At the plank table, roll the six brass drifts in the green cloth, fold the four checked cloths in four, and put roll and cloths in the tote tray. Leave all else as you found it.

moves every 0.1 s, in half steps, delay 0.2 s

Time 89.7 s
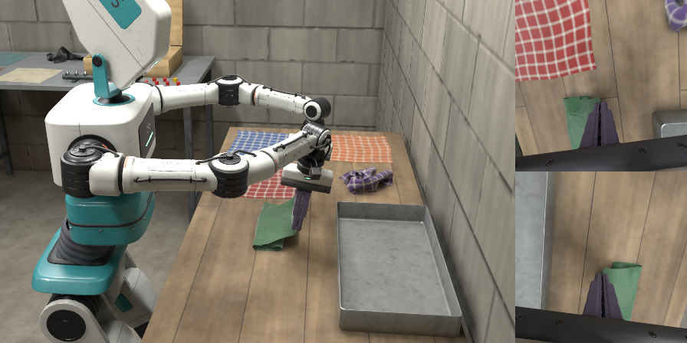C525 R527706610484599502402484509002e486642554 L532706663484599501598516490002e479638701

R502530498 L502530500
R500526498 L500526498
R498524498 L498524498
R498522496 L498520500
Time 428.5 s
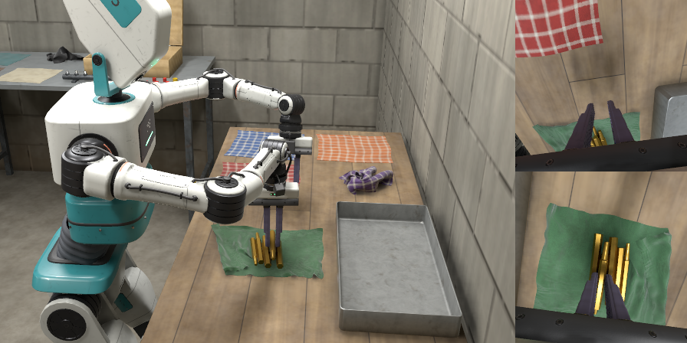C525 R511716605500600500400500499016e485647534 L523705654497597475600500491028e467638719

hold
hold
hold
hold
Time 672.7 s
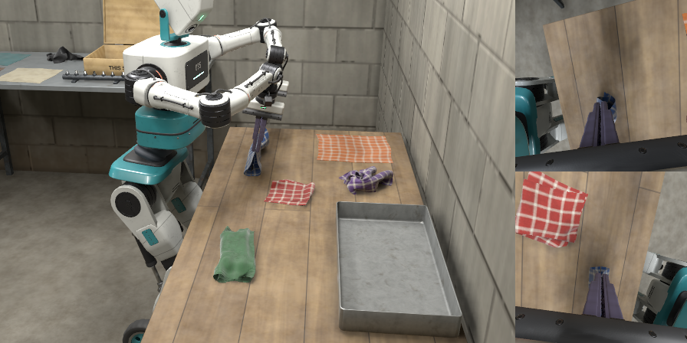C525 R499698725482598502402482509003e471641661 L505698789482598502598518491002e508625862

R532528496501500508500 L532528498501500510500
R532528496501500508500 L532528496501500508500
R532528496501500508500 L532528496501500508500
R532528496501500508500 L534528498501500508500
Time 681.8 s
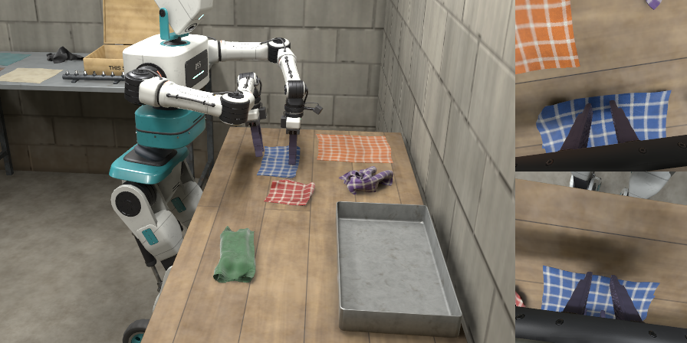C525 R502714759516599498509500600037e483647686 L531720756499600500491500400036e519637828

hold
R508504499500500504500 L502500500500500502500
R514510498501500506500 L502496500
R516512500501500506500 L504492500500500504500
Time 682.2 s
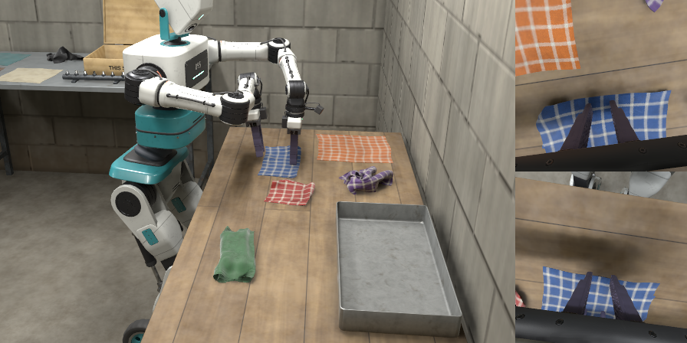C525 R502714759516599498509500600037e483647686 L532720756499600500491500400036e519637828

R514512500501500506500 L506490501
R514512500 L510494501
R514512500 L514496498
R508508499 L510498499
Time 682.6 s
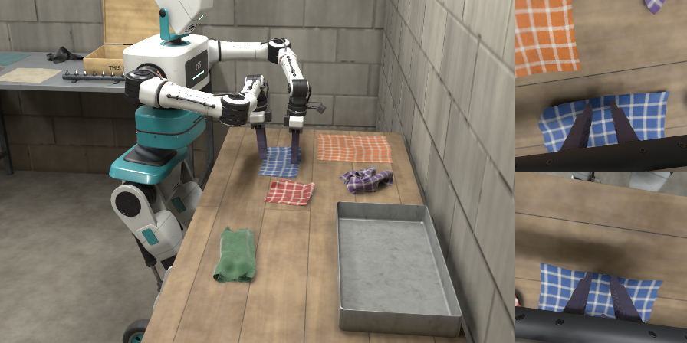C525 R506717759511599499509500600037e483649686 L533719756497600500491500400036e519637827

hold
hold
hold
R500506500 L500506498
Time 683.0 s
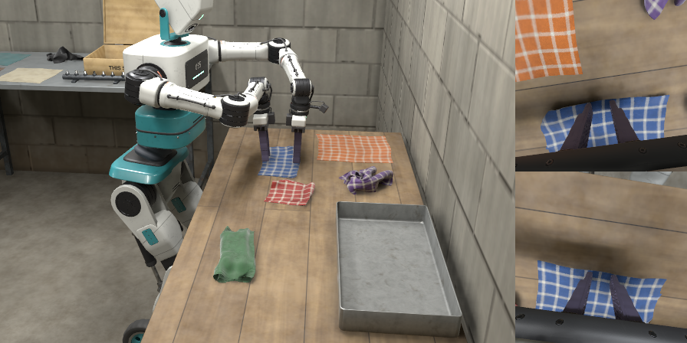C525 R507718759511599499509500600037e483650686 L535719756497600500491500400036e519637827

R500512500 L500512498
R500514500 L500512500
R500510502 L500510502
hold
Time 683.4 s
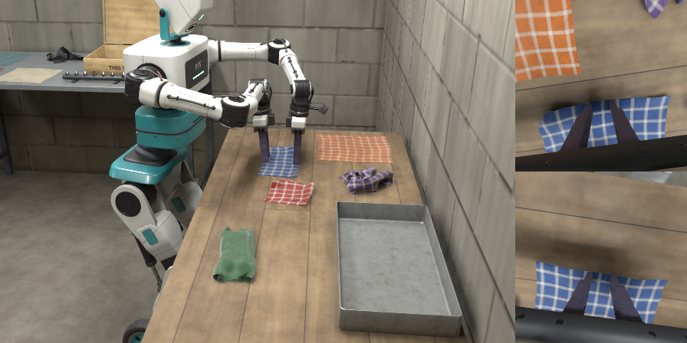C525 R507720759511599499510500600037e483650686 L535720755497600500491500400036e519637827

hold
R500506500500500500497 L500506500500500502497
R500506500500500500496 L500506500500500502508
R500506500500500500508 L500506502500500500500
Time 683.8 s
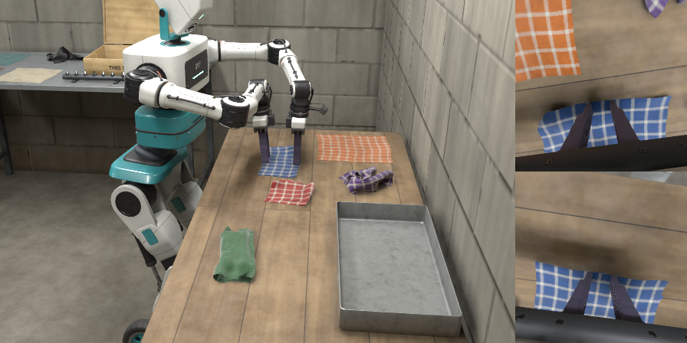C525 R507720759511599499510500600037e483651687 L535720755497600500491500400036e519638827

hold
R500506500500500502497 L500506502500500500497
hold
hold
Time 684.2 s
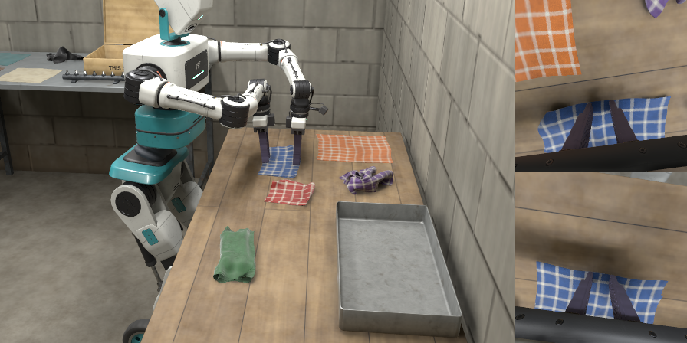C525 R507720759511599499510500600034e483651687 L535720755497600500491500400034e519638827

R500506500500500500497 L500506502500500500508
L500506502500500500508
R500506500500500500497 L500506500500500502497
hold
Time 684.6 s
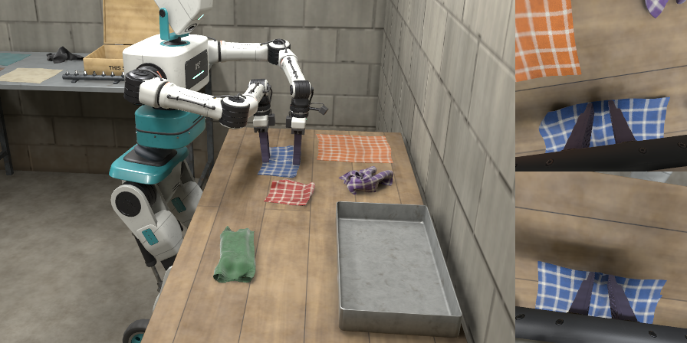C525 R508720759510599499510500600027e483651687 L535720755497600500491500400030e519638827

R498506500500500500497 L500506502
L500506502500500500497
R500506500500498500497
L500506502500500500497
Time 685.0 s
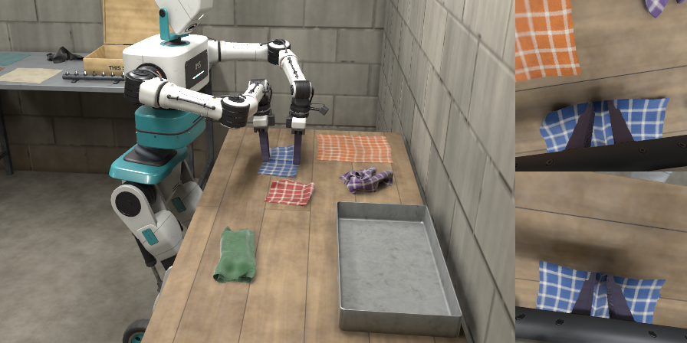C525 R508720759511599499510500600022e483651687 L535720755496600500491500400025e519638827

R500506500502500500497
L500506500500500500497
R498506500500500500497
L500506502500500500497
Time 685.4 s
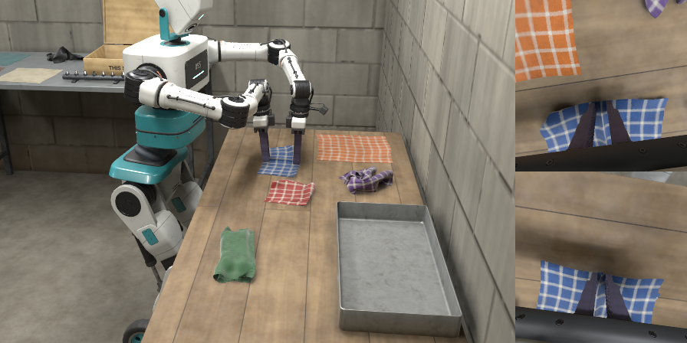C525 R508720759511599499509500600016e483651687 L535720755497600500491500400020e519638827

R498506500500500502497
L500506502502500502497
R500506500500500500497
L500506502500500500497
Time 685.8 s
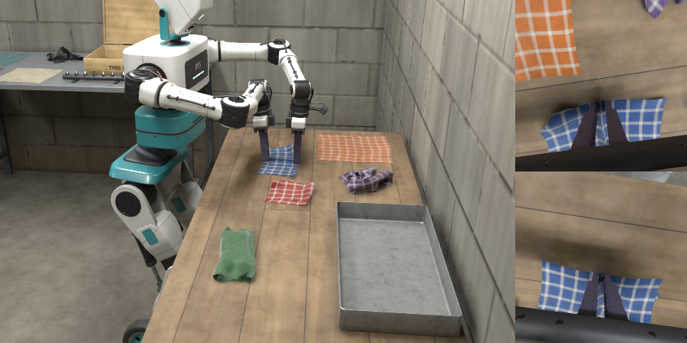C525 R508720759511599499509500600011e483651687 L535720755497600500491500400015e519638827

R500506500500500500497
L500506502500500500497
hold
hold
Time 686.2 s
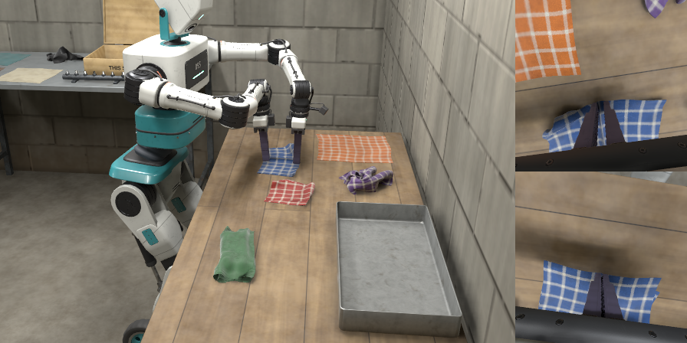C525 R508720759511599499509500600002e483651687 L535720755497600500491500400010e519638827

hold
R498506500500500502508
hold
R500506500500500500500
hold
L500504502
hold
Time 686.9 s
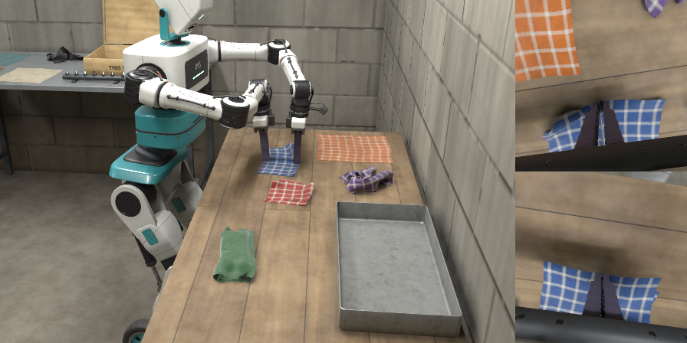C525 R508720759511599499509500600003e483651687 L535720755497600500491500400010e519638827

hold
hold
hold
R498504500500500500490 L500504502502500500495
L500502502502500500495
L500502502500500500495
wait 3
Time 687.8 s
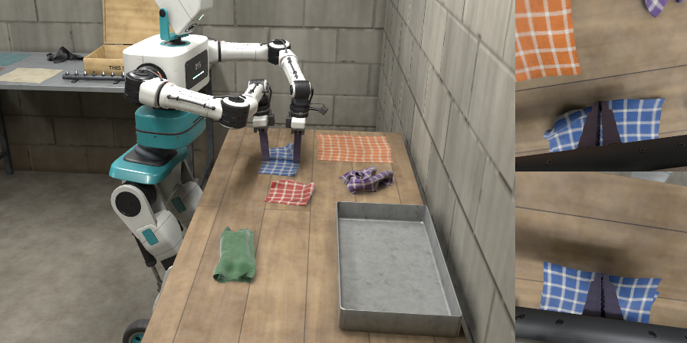C525 R508720759511599499509500600002e483651687 L535720755497600500490500400005e519638827

hold
L502502500500500500490
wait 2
R498496500 L502496500
R498488500 L502488500500500502500
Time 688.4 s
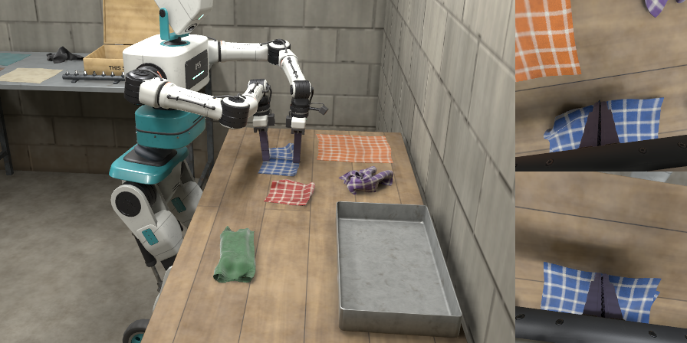C525 R508720759511599499510500600002e483651687 L535720756497600500490500400002e519638827

R500480500500502502500 L502478500500502502500
R498476500 L500474498e500482498
R498472500500502500500 L500470500500502500500e500478498
R498470500500502500500e504478502 L502468500
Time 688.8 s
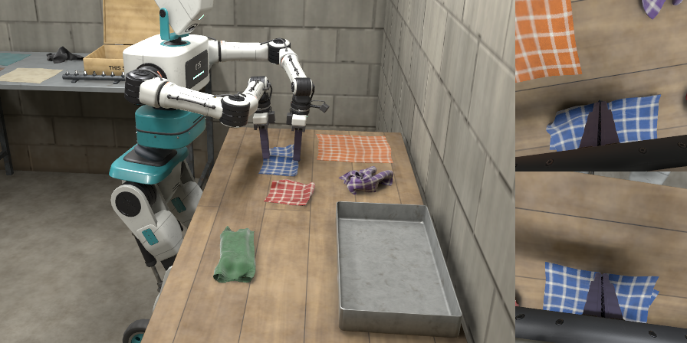C525 R508717759510599499511500599002e483650687 L535717756496600500489500401002e519637827

R500470500500504500500 L502468500500502502500
R500472502 L500470500500504502500
R498482500 L500482500
hold
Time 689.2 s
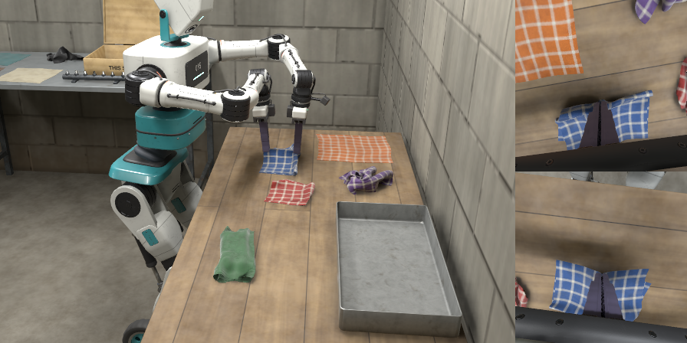C525 R508710759511599499513500599002e484645687 L535710756495600500488500401002e519633827

L502500500
hold
R500502500
R500508500 L502506500500498504500
R502516500500498502500 L504514500501496508500
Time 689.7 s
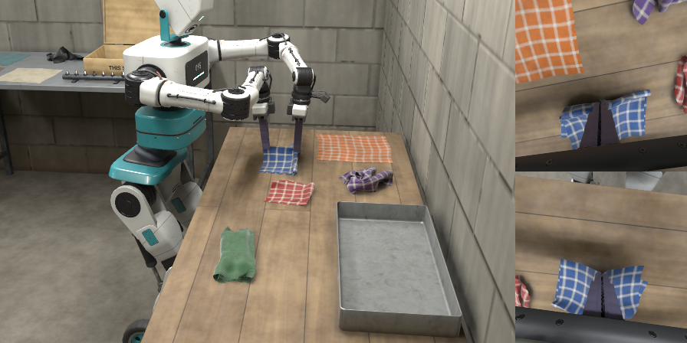C525 R508709759511599498513500599002e484644687 L535709756494600501487500401002e519632827

R504522502500496502500 L506520499501496512500
R504524502500496500500 L506522499502496514500
R504524500500496500500 L506522499502498516500
R504524500 L506520499502498518500
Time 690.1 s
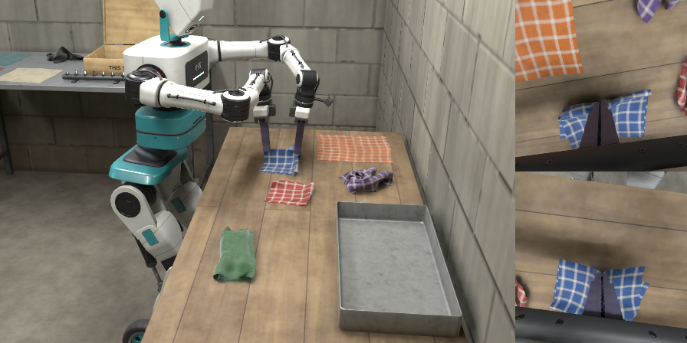C525 R508712759510599499511500599002e484646687 L535711756488599501489500401002e519634825

R502522500 L508520499502498518500
R502520500 L508518499502500518500
R502518500 L508514499502500514500
R500514500 L506512499499500510500
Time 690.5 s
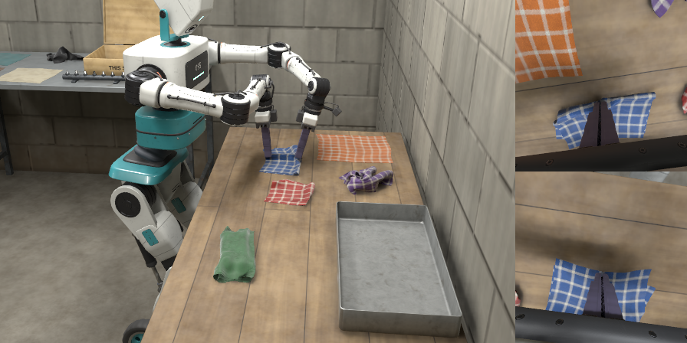C525 R509717759511599499510500600002e483648687 L536716755474597503491500400002e519640820

R498512502 L504506500499500506500
hold
hold
hold
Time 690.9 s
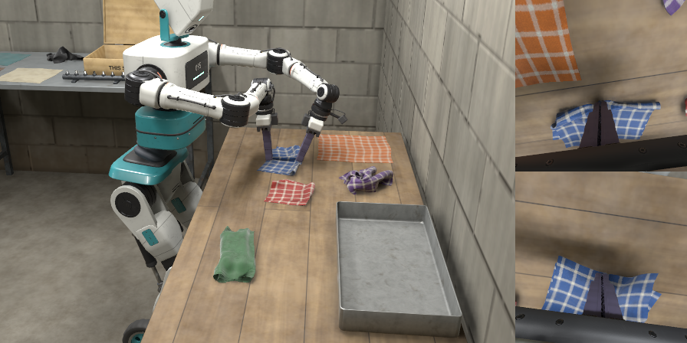C525 R510719759511599499510500600002e483650687 L537719755465594503491500400002e519644815

R496502500500498500532
hold
hold
R498502502500500502500
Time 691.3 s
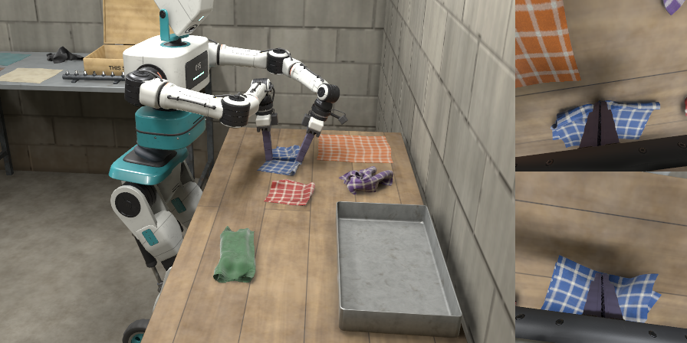C525 R510719759511599499509500600002e483650687 L537719755465594503490500400002e519644815

hold
L500500500
hold
hold
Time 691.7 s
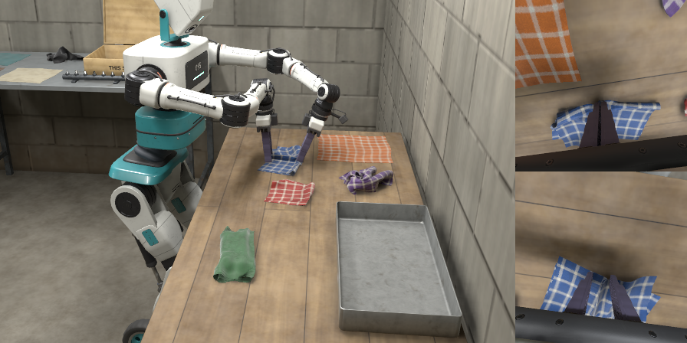C525 R510720759511599499509500600034e483650687 L537719755466594503491500400002e519643815

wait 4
R498484498500500498516
R498470498500498496500
R494468501499490494500
R490472501497480494500
R488480501496472496500
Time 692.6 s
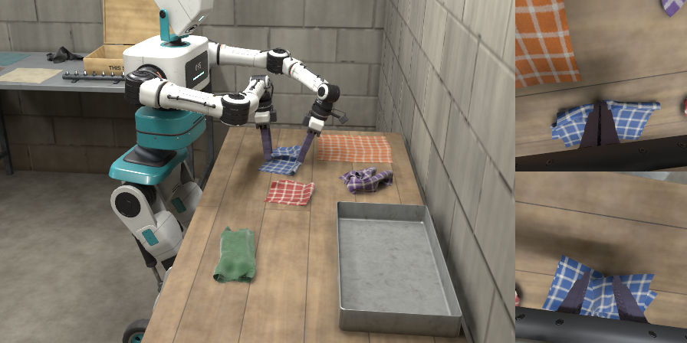C525 R510715759513599499508500600050e483648687 L537719755466594503491500400002e519643815

R488488501494468499500
R488490501494466499500
R488490501494466499500
R490492499494466499500
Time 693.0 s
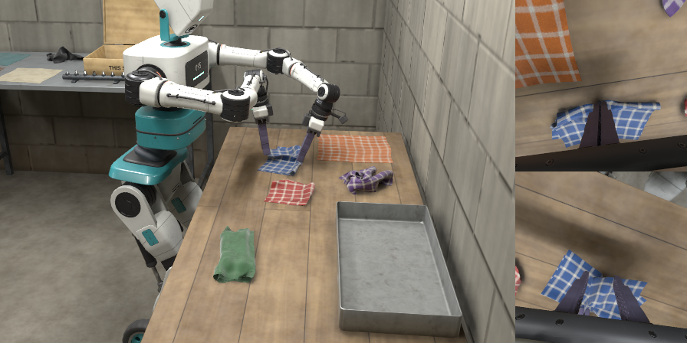C525 R507711759516599499486504599050e484645686 L537719755466594503491500400002e519643815

R492494499494466499500e500486498
R496496500494466501500e500486496
R498500502496466502500
R500502500496466502500
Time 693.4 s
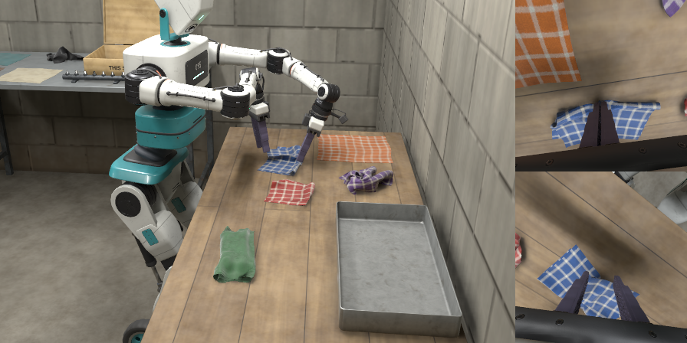C525 R505710759517598498463508593050e484643686 L537719755466594503491500400002e519643815

R502500498496466502500
R502500500496466504500
R504502502496466504500
R504502502496466502500
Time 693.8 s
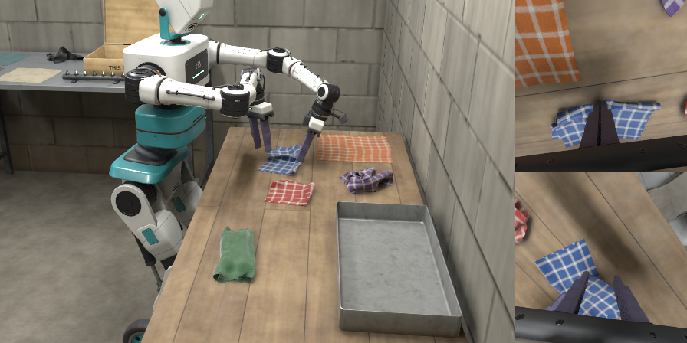C525 R505710759515599500437510577050e483641685 L537719755466594503491500400002e519643815

R504502500496464502500
R504502500495466505500
R504502500495468505500
R504504500496466502500
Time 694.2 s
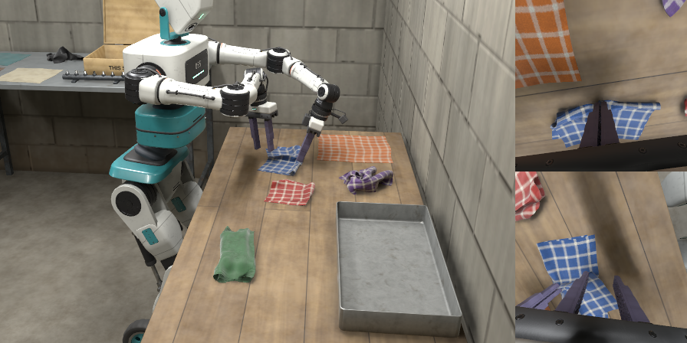C525 R506710759513599501421510560050e483641685 L537719755466594503491500400002e519643815

R506504497496464502500
R506504497496466504500
R504502502496466504500
R504502502496466502500
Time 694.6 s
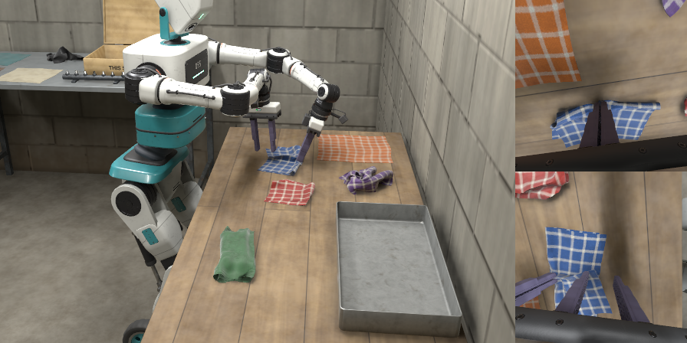C525 R507711759509600500406509534050e484641686 L537719755466594503491500400002e519643815

R506502499496468502500
R504502500498480502500
hold
R498500500
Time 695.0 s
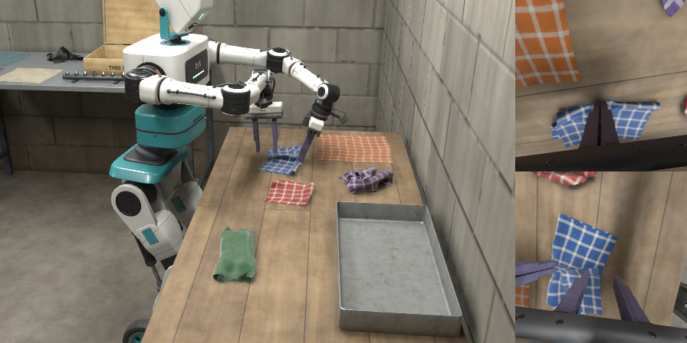C525 R508711759507600500401507510050e484641687 L537719755466594503491500400002e519643815

hold
R500502500
R504512500
R508522499
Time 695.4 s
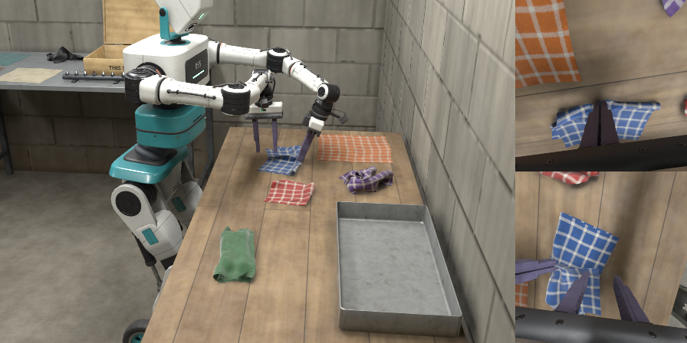C525 R508711759507600500401507509050e484641687 L537719755466594503491500400002e519643815

R510526499
R510524499
R508522499
R506520499
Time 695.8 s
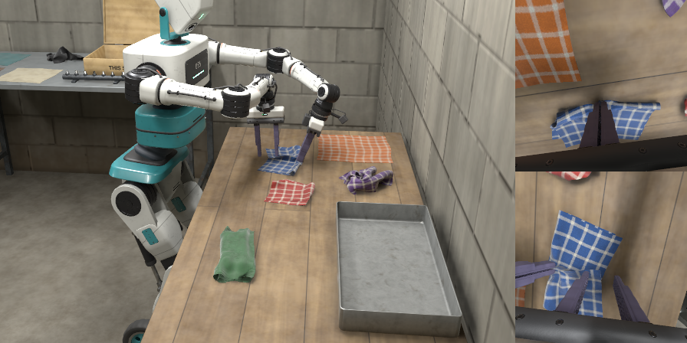C525 R510716759507600500401507509050e484643687 L537719755466594503491500400002e519643815

R506516501
R506512501
hold
hold
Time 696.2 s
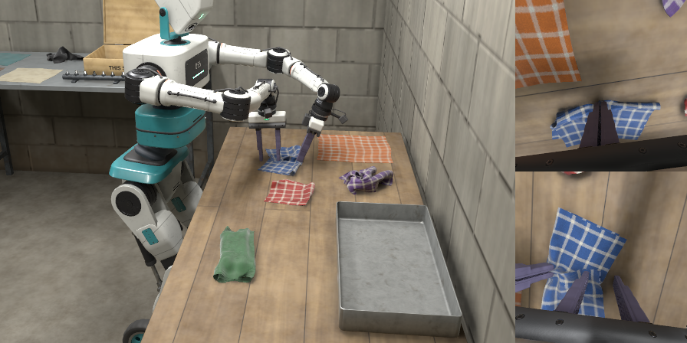C525 R511720759507600500401507509050e484645688 L537719755466594503491500400002e519643815

R504502498500500500488
R506502497
R508502499
R508502499
R504502500
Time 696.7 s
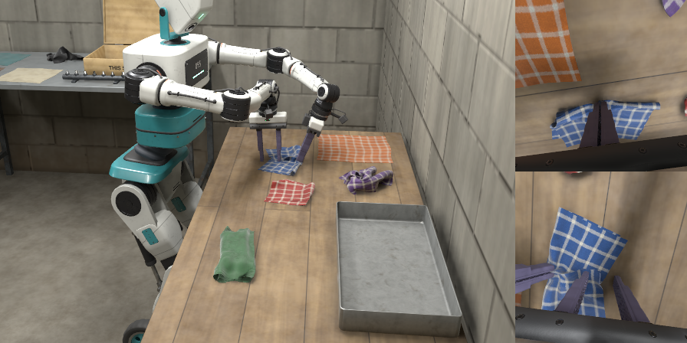C525 R512720759506600500401506509050e484646688 L537719755466594503491500400002e519643815

hold
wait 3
R504502500500500500488
R506502499
R508502499
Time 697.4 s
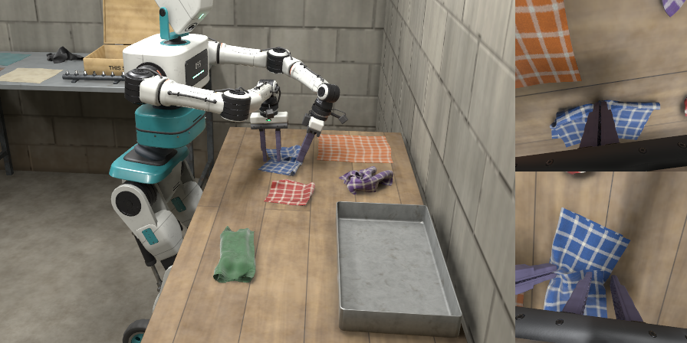C525 R513720759507600500401507509038e484646688 L537719755466594503491500400002e519643815

R508502499
hold
hold
hold
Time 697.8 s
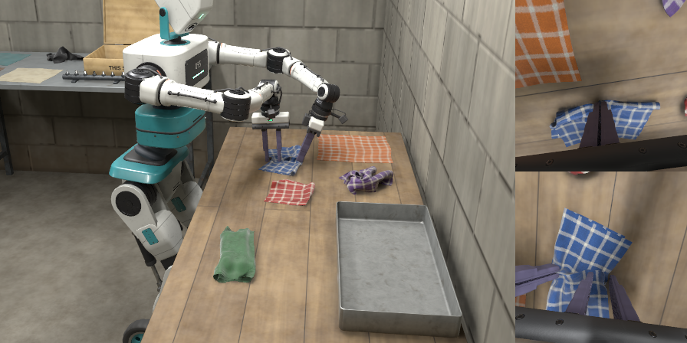C525 R514720758507600500401507509026e484646688 L537719755466594503491500400002e519643815

hold
R502504500500500500490
R506504499500500500490
R506504497500500502497
R506504497
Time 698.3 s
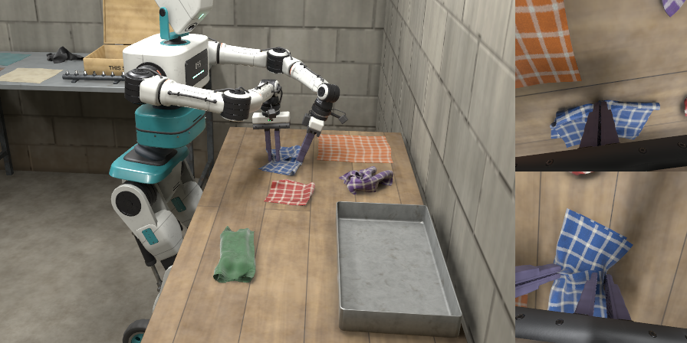C525 R515720759508600500401508509017e484646688 L537719755466594503491500400002e519643815

hold
R502506500
hold
hold
R502504500500500500495
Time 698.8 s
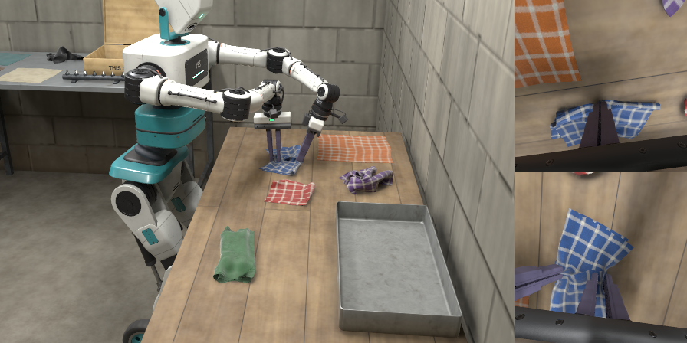C525 R516720758507600500401507509014e484646689 L537719755466594503491500400002e519643815

R506504499
R508504499
R506504499
R502504500500500500497
hold
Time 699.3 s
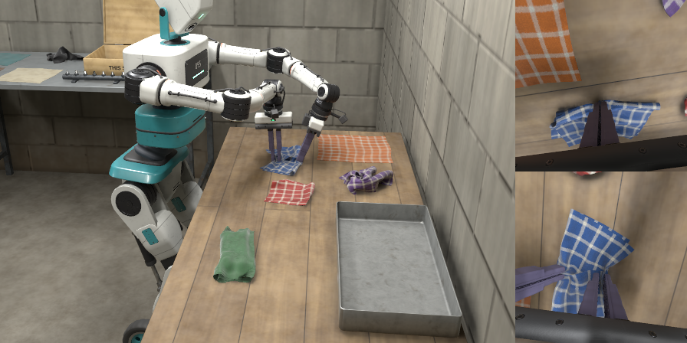C525 R517720758507600500401507509010e484646689 L537719755466594503491500400002e519643815

R500506498498500500497
hold
hold
hold
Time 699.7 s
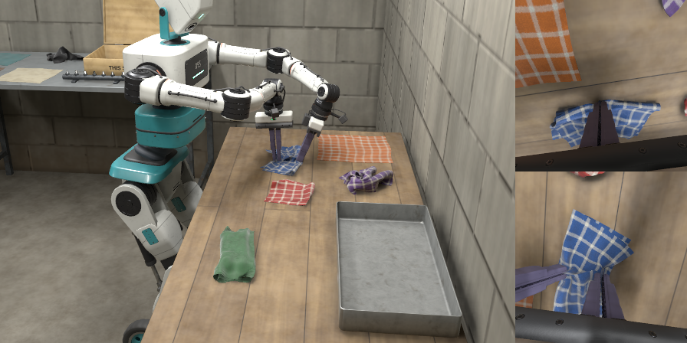C525 R517719758508600500401508509005e484645689 L537719755466594503491500400002e519643815

hold
R498498500500500502490
R498488500
R500490500
R500494500
hold
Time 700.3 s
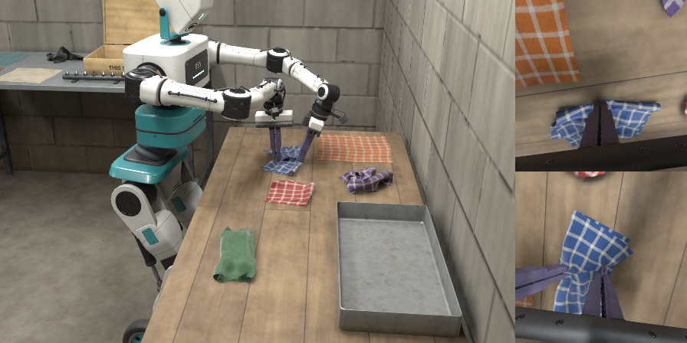C525 R517718758507600500401507509004e484645689 L537719755466594503491500400002e519643815

hold
R496502500500500500530 L500500500500500500532
R492504501
R492504501
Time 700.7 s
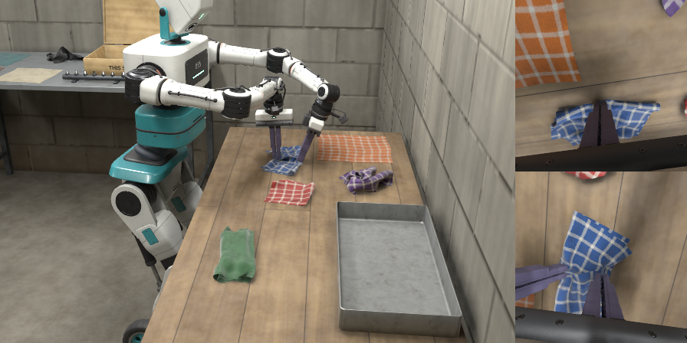C525 R517718758507600500401507509004e484645689 L537719755466594503491500400002e519643815

R492504501 L500498500
hold
hold
hold
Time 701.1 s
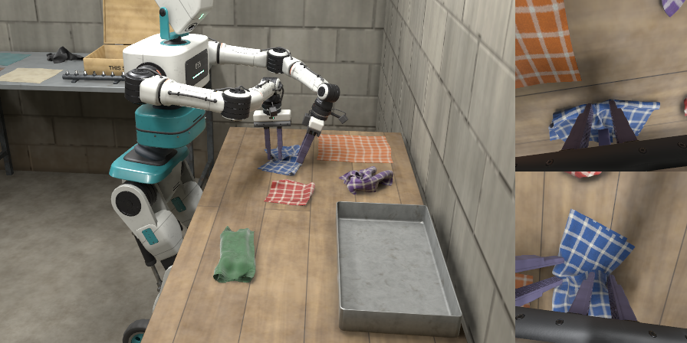C525 R515718758507600500401507509034e484645689 L537718755466594503491500400034e519643815

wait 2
R500484498 L500486500
R500466496 L500470502
R499458492 L497462510502494498500
R497462488e499474488 L492464517502486498500
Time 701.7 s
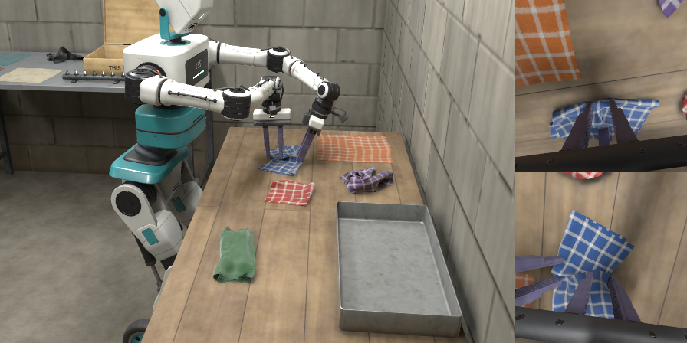C525 R515716758507600500401507509034e484644688 L537716755466594503491500400034e519642815

R496474486500500502500 L492472519502476496500
R497486488502500504500 L490484521501470494500
R497492488 L489488523503468494500
R495492489500500502500 L489488525503468494500e494484555
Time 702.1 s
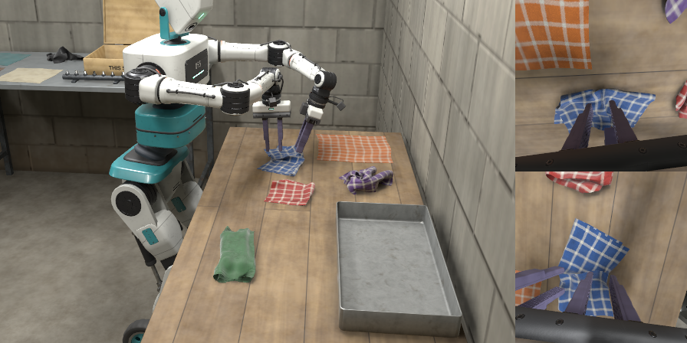C525 R514709756506600500401506509034e484640686 L536709759469595500504501400034e519638822

R494494487500500504500 L487490526501468494500e494484553
R494494485502500504500 L487492526501468494500e492484551
R494496485502500504500 L487492526503468494500
R494496487 L487490526504468496500
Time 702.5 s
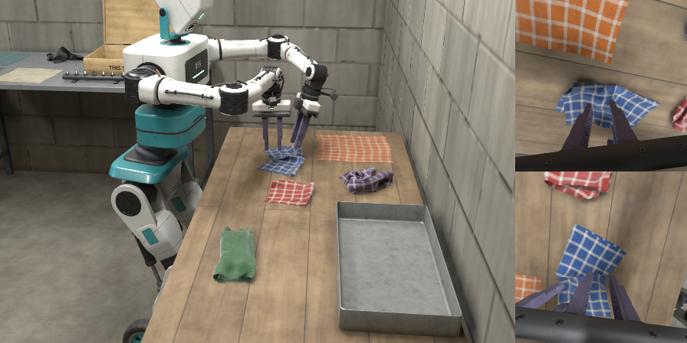C525 R513707753504600501401504509034e483639683 L533707765475597494529501404034e519635835

R494496487500500502500 L489490525501468494500
R496496486502500504500 L487492526501468494500
R496498486 L485494524503468494500
R496500486 L484496522504466496500
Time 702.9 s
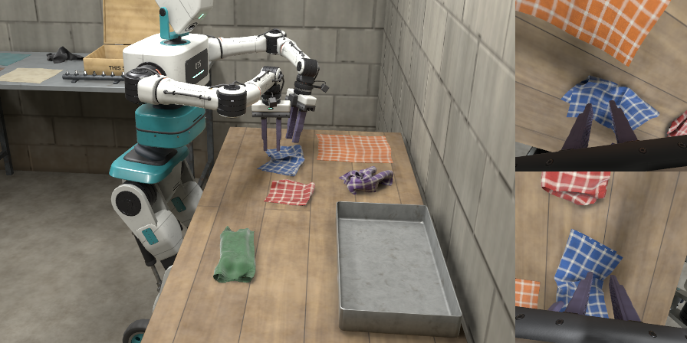C525 R512706750502600503400502509034e482639679 L530705770482598490552500414034e516632846

R495500489 L484500520504466498500
R497502488500500502500 L482504518506468497500e490490521
R497502488 L482506514506468497500e493486511
R497502488 L482506514506468497500
